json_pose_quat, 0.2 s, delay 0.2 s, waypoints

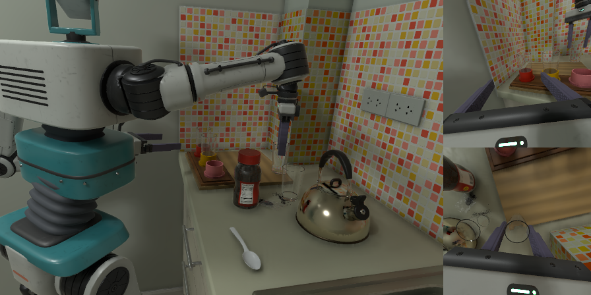R 555 -381 119, 0 0 -100, 93 37 0, 58. L 436 26 98, 92 -36 -13, -37 -93 -1, 128. Base. Camera -403 -654 437, 84 45 -32, 48 -87 5
{"right": {"position": [0.555, -0.381, 0.119], "rotation": [0.000, 0.563, 0.827, 0.000], "gripper": 0.058}, "left": {"position": [0.436, 0.026, 0.098], "rotation": [0.121, 0.737, -0.141, 0.650], "gripper": 0.128}, "base": [0.000, 0.000, 0.000]}

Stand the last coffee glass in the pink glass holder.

{"right": {"position": [0.513, -0.322, 0.156], "gripper": 0.052}, "left": {"position": [0.436, 0.026, 0.099], "rotation": [0.118, 0.738, -0.144, 0.649]}}
